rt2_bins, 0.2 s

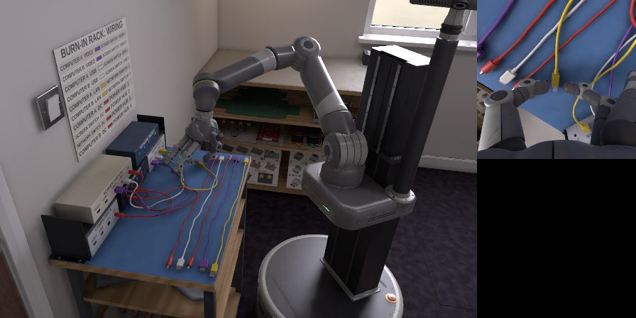R 469 -272 18, 10 3 -99, 95 28 10, 23, tips 0 -24 158, 30 125 157, 0 22 160, -30 125 157. Base. Camera 811 855 756, -34 -78 -52, -92 38 3

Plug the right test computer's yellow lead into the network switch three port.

0 128 130 117 128 128 128 217 128 128 128 128 128 128 128 128 128 128 128 128 128 128 128
